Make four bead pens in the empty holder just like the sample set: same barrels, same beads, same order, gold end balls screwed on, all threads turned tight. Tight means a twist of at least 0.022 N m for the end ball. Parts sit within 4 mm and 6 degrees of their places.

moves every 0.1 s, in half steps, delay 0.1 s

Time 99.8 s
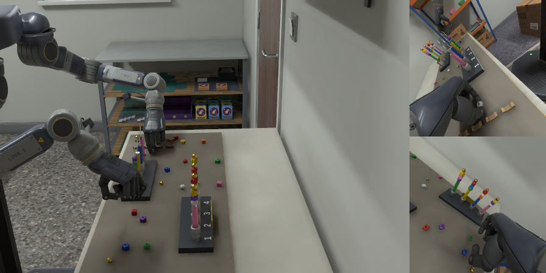C523 R444647490500600500600500501015t517526606i517568608m507544574r490540566l479539559e354628457 L444673623500600500500500600003t515466624i516439625m507456572r490460563l479461557e379616684

L496468489t501494499i501505499m500500497
L496452479500498500500t500495499m500500497r500499497l500499498e510488502
L498436467
L498424457500496500500
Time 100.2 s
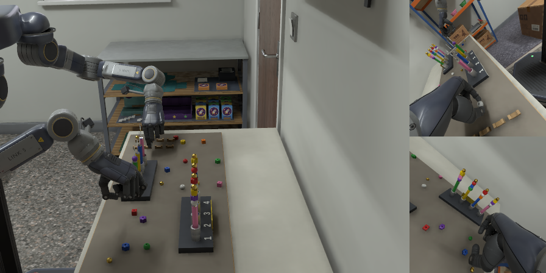C523 R444647490500600500600500501015t517526606i517568608m507544574r490540566l479539559e354628457 L443662619500600500499500600003t515466625i516439625m506456568r490459560l479460554e382613685

L495416448500496500500r500499500
L494414444500496500500
L495414442500496500500
L495418440500496500500
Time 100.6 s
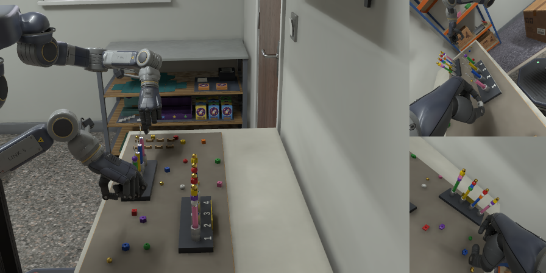C523 R444647490500600500600500501015t517526606i517568608m507544574r490540566l479539559e354628457 L443643606500600500495500600003t515466625i516439626m506456568r490458560l479460554e390604685

L495428438498496500500
L495442440498494500500
L494460446e541480479
L495478460500498500500
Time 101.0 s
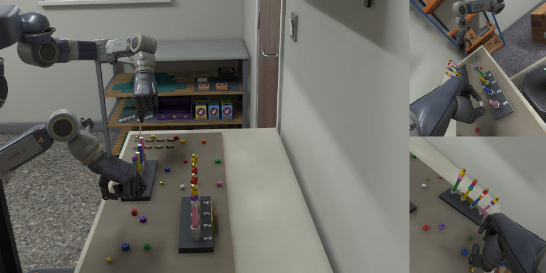C523 R444647490500600500600500501015t517526606i517568608m507544574r490540566l479539559e354628457 L442631593500600500492500600003t515466625i516439626m506456568r490458560l479460554e400596681

L496492477500498500500
L498498489
hold
L498500500
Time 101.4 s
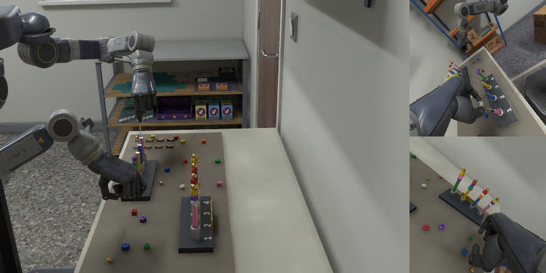C523 R444647490500600500600500501015t517526606i517568608m507544574r490540566l479539559e354628457 L442630590500600500491500600003t515466625i516439626m506456568r490458560l479460554e403595680

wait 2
L497502504
L495504507
L492510509
L490514508
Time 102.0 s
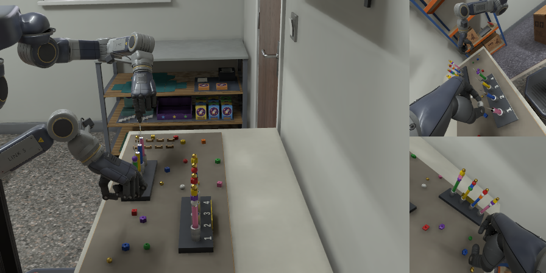C523 R444647490500600500600500501015t517526606i517568608m507544574r490540566l479539559e354628457 L441631591500600500491500600003t515466625i516439626m506456568r490458560l479460554e401596681

L493516505
L497520504
L498526500
L498532500
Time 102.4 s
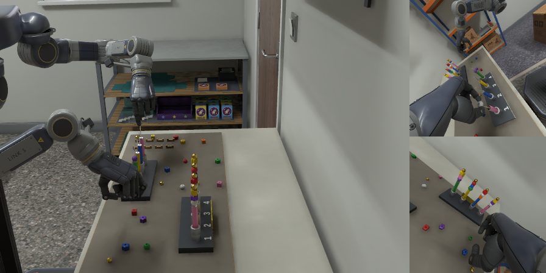C523 R444647490500600500600500501015t517526606i517568608m507544574r490540566l479539559e354628457 L440635591500600500491500600003t515466625i516439626m506456568r490458560l479460554e400599681

L498536500
L498536500
L498528498
L498518498
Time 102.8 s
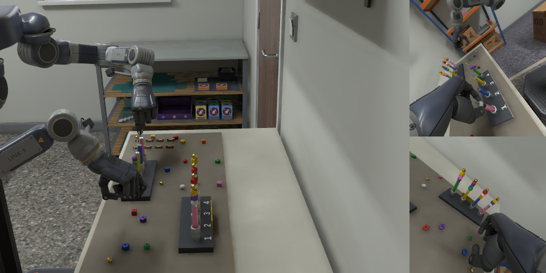C523 R444647490500600500600500501015t517526606i517568608m507544574r490540566l479539559e354628457 L440643591500600500491500600003t515466625i516439626m506456568r490458560l479460554e399602681

L498508500
hold
hold
Lt501496499i500504499
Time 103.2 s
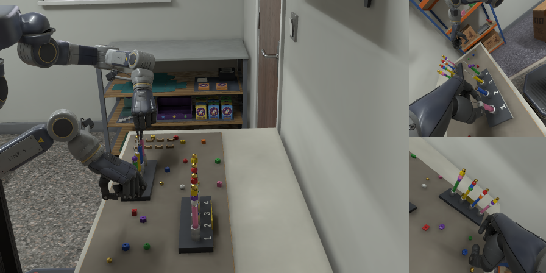C523 R444647490500600500600500501015t517526606i517568608m507544574r490540566l479539559e354628457 L440645591500600500491500600003t515466625i516439626m506456568r490458560l479460554e399603681

Lt500499500i500501500
Lt500501500i500499500
Lt500502500i500498500
Lt500503500i500497500
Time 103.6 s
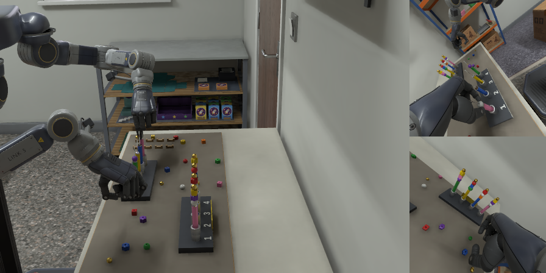C523 R444647490500600500600500501015t517526606i517568608m507544574r490540566l479539559e354628457 L440645591500600500491500600006t515467625i516438626m506456568r490458560l479460554e399603681

Lt500504500i500495500
Lt500507500i499494500m500500502r500500502l500500502
Li499496500
Lm500499503r499500503
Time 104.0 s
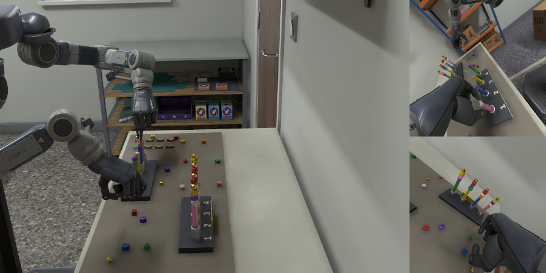C523 R444647490500600500600500501015t517526606i517568608m507544574r490540566l479539559e354628457 L440645591500600500491500600015t515473625i515432626m506456569r490458562l479460556e399603681

Lm500500502l500500502
Lm500500502r500500502
Lm500500502r500500502l500500502
Lm500500502
Lr500501501
L500498502m500500502r500501501l500501501
L500486502
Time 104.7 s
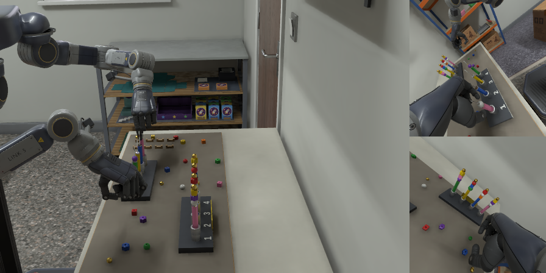C523 R444647490500600500600500501015t517526606i517568608m507544574r490540566l479539559e354628457 L440644591500600500491500600016t515475625i515431626m507456573r490459565l478460559e399603681

L498472500l501501501
L498454498496500499500r500500501
L501442496492502500500
L504446491486504499500
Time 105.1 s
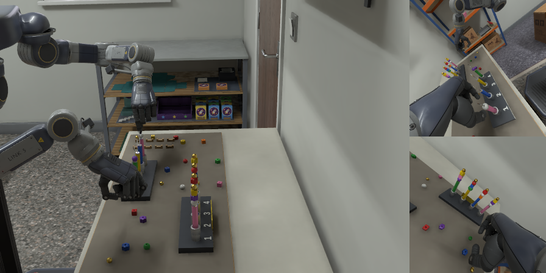C523 R444647490500600500600500501015t517526606i517568608m507544574r490540566l479539559e354628457 L441635590500600497492503600016t515475625i515431626m507456574r490460566l479461560e400599681

L507456485478504498500
L510472479472504499500
L512484478466504498500e486560485
L514486478462504497500
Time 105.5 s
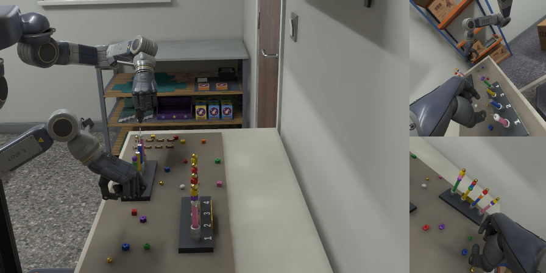C523 R444647490500600500600500501015t517526606i517568608m507544574r490540566l479539559e354628457 L443628585501597477495523597016t515475625i515431626m507456574r490460566l479461560e398607679

L516486479462502497500
L518484481464498495500
L518484481465496493500
L519482483463494493500
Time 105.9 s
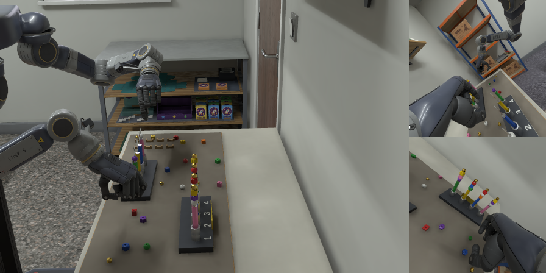C523 R444647490500600500600500501015t517526606i517568608m507544574r490540566l479539559e354628457 L448625580504587451496550587016t515475625i515431626m507456574r490460566l479461560e394620675

L523482488465492493500
L524482490467490494500
L524482490465486493500
L526482493467484492500
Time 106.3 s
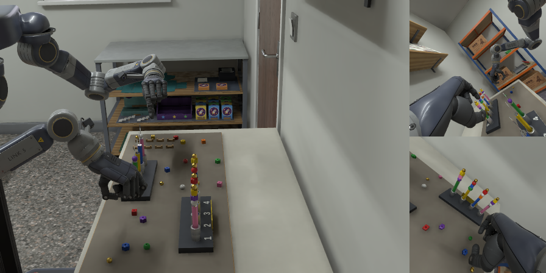C523 R444647490500600500600500501015t517526606i517568608m507544574r490540566l479539559e354628457 L454620576513570430493571570016t515475625i515431626m507456574r490460566l479461560e388631669

L529482497469482492500
L531484500469480494500
L532486502471478494500
L534486504472476495500
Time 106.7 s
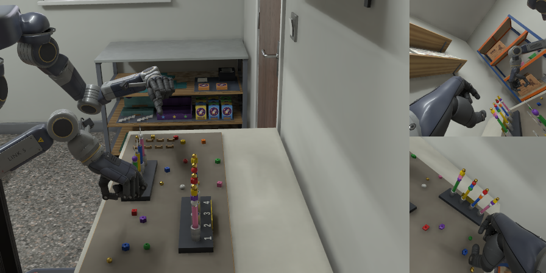C523 R444647490500600500600500501015t517526606i517568608m507544574r490540566l479539559e354628457 L461616575527551418487586549016t515475625i515431626m507456574r490460566l479461560e383641661

L535488507474474495500
L535490509476472496500
L537492511476470498500
L538494515478468498500
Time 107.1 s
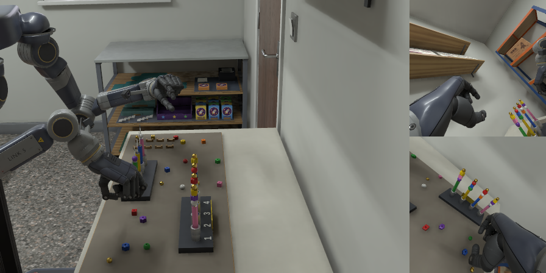C523 R444647490500600500600500501015t517526606i517568608m507544574r490540566l479539559e354628457 L471613577546534418481594529016t515475625i515431626m507456574r490460566l479461560e378648651

L537498517482468501500
L537500519483468503500
L537502521485466503500
L536504523487464504500
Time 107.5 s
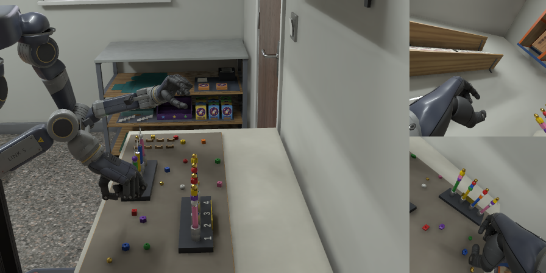C523 R444647490500600500600500501015t517526606i517568608m507544574r490540566l479539559e354628457 L481613581565525428475596511016t515475625i515431626m507456574r490460566l479461560e374652643

L536506523489464506500
L536510525490466508500
L534514527492466511500
L532518526494464511500
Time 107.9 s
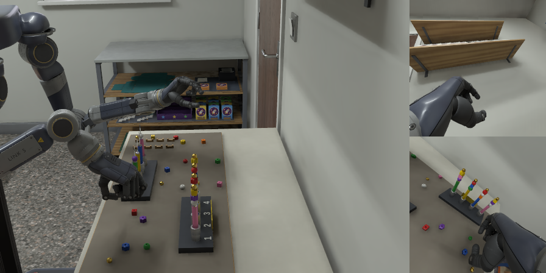C523 R444647490500600500600500501015t517526606i517568608m507544574r490540566l479539559e354628457 L490615587580525446467594496016t515475625i515431626m507456574r490460566l479461560e372654636

L531518528496464511500
L529522528497466516500
L527524528499468518500
L525528527502470521500
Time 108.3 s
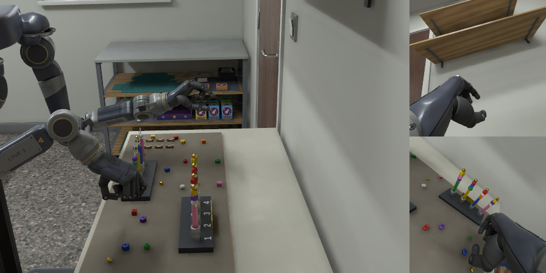C523 R444647490500600500600500501015t517526606i517568608m507544574r490540566l479539559e354628457 L497621594588534467459590485016t515475625i515431626m507456574r490460566l479461560e372656625

L524532525504472523500e515498483
L524532525503476525500
L520534522505478527500
L517538517506482532500
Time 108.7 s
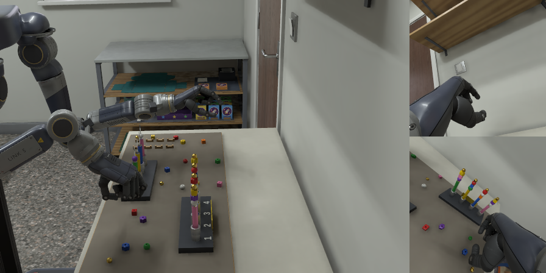C523 R444647490500600500600500501015t517526606i517568608m507544574r490540566l479539559e354628457 L503630600584552485446581479016t515475625i515431626m507456574r490460566l479461560e376655623

L516540513508486534500
L514540513508490534500
L510542510508494534500
L507540507509496536500
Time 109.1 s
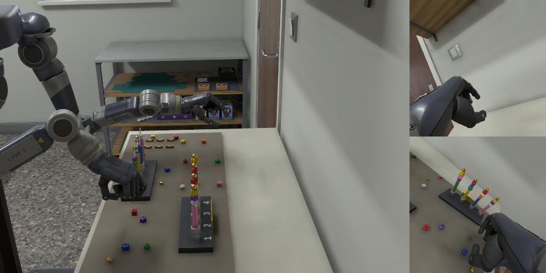C523 R444647489500600500600500501015t517526606i517568608m507544574r490540566l479539559e354628457 L506640602568573495428566478016t515475625i515431626m507456574r490460566l479461560e384652624

L506540503509500536500
L504538501507504536500
L502538500507506536500
L500536500507508536500
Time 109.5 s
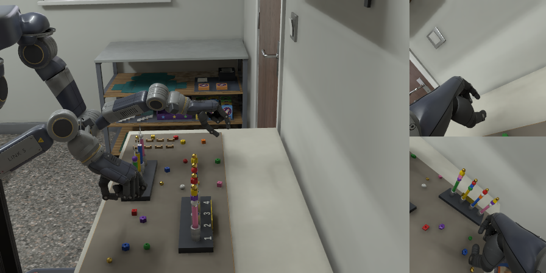C523 R444647490500600500600500501015t517526606i517568608m507544574r490540566l479539559e354628457 L506650602545589499412545484016t515475625i515431626m507456574r490460566l479461560e392649624

L498534498506512534500
L495532495504514533500
L493530493504516533500
L495530493502518531500
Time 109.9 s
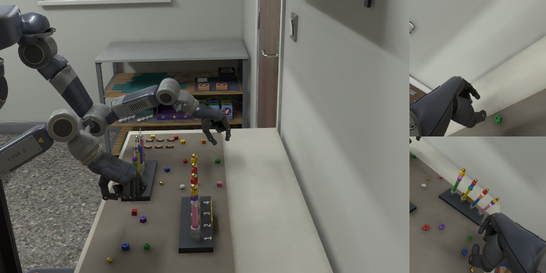C523 R444647490500600500600500501015t517526606i517568608m507544574r490540566l479539559e354628457 L504658601521598500402521495016t515475625i515431626m507456574r490460566l479461560e400644625

L495530493503520529500
L493528495502518523500
L495526495501514518500
L496516499
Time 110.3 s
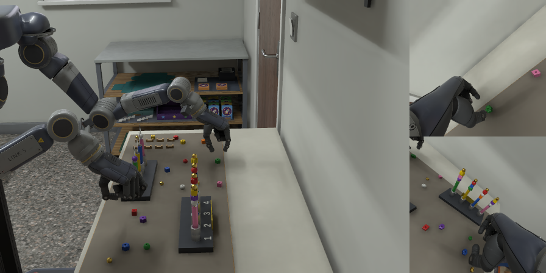C523 R444647490500600500600500501015t517526606i517568608m507544574r490540566l479539559e354628457 L503665599502600500400502508016t515475625i515431626m507456574r490460566l479461560e406640625

hold
L498500502498500500500
hold
hold
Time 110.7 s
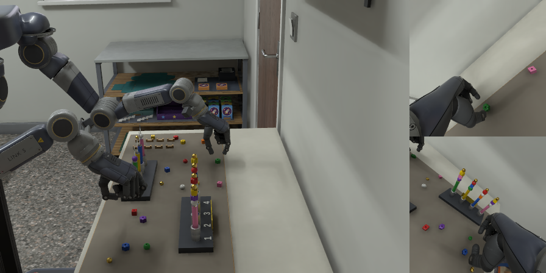C523 R444647490500600500600500501015t517526606i517568608m507544574r490540566l479539559e354628457 L503666599501600500400501509016t515475625i515431626m507456574r490460566l479461560e406639625

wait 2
L498506500
L498512500500502502500
hold
L500500502
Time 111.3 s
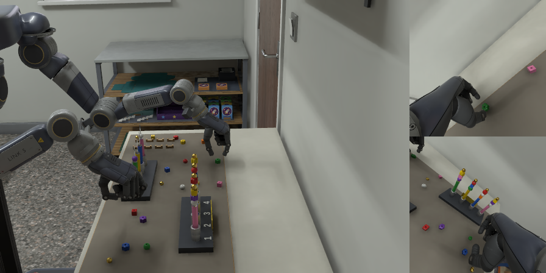C523 R444647490500600500600500501015t517526606i517568608m507544574r490540566l479539559e354628457 L503667599500600499400500510016t515475625i515431626m507456574r490460566l479461560e406639625

hold
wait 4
L497500504
hold
hold
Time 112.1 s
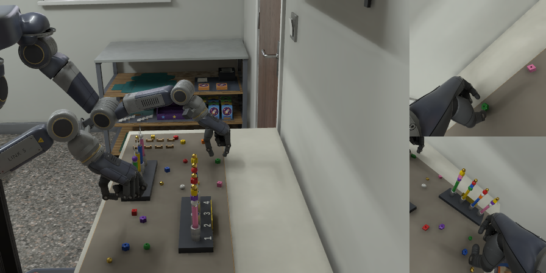C523 R444647490500600500600500501015t517526606i517568608m507544574r490540566l479539559e354628457 L503667599500600500401500510016t515475625i515431626m507456574r490460566l479461560e406640625

hold
L498504502
L498510502
L498520502
L496524501
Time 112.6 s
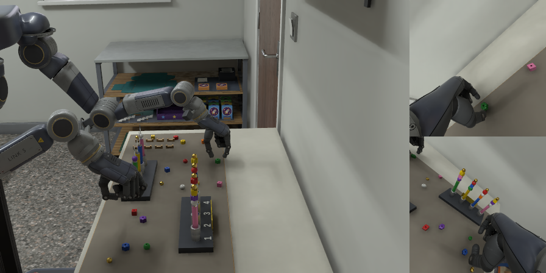C523 R444647490500600500600500501015t517526606i517568608m507544574r490540566l479539559e354628457 L503670600500600500400500510016t515475625i515431626m507456574r490460566l479461560e405640625

L496520501
L498512502
hold
hold
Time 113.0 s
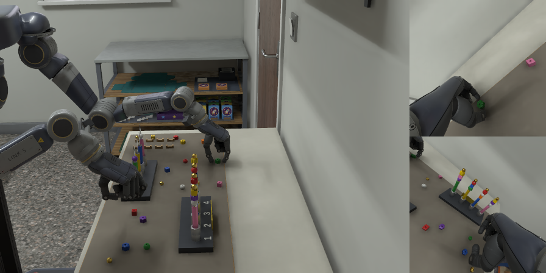C523 R444647490500600500600500501015t517526606i517568608m507544574r490540566l479539559e354628457 L502673600500600500401500510016t515475625i515431626m507456574r490460566l479461560e404641625

hold
Lt500494500i500506500
hold
Lt500493500i500504500
Lt500494499i500501499
L498500502t500494500
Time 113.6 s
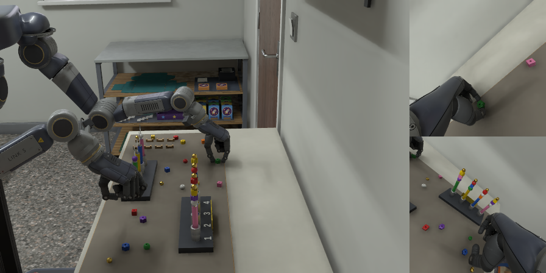C523 R444647490500600500600500501015t517526606i517568608m507544574r490540566l479539559e354628457 L503673600500600500400500510008t515469625i515436626m507456574r490460566l479461560e404641625

Lt500495500
Lt500496500
Lt500498499i500501500
Lt501495498i501506499m500501499r500500499l500500499
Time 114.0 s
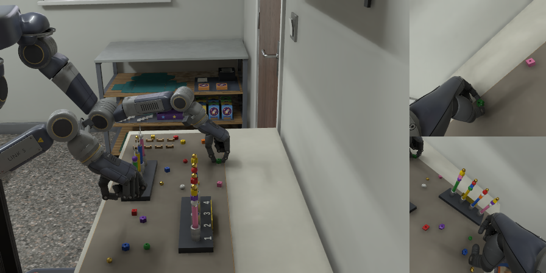C523 R444647490500600500600500501015t517526606i517568608m507544574r490540566l479539559e354628457 L502673600500600500400500510005t515465625i515434625m507456574r490460566l479461560e404641625

Lt501493497i501508498m500500497r500500497l500500497
L500496502l501500497
L498492502m500500497r500500497
L493482497500502500500m500500497r500500497l501499497
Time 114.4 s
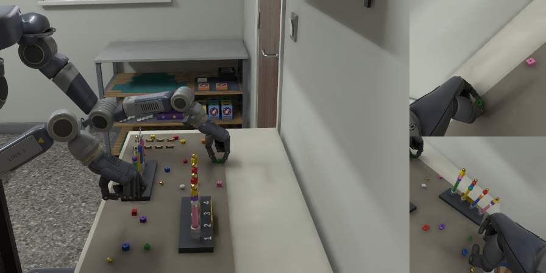C523 R444647490500600500600500501015t517526606i517568608m507544574r490540566l479539559e354628457 L503673600500600500401500510003t515464624i515436625m507456572r490460564l479461557e404641625

L481470490500506500500m500500497
L465460481500514500500m500500497r500500497
L448452472500522500500m500500497r500500497l500500498
L436448462500528500500
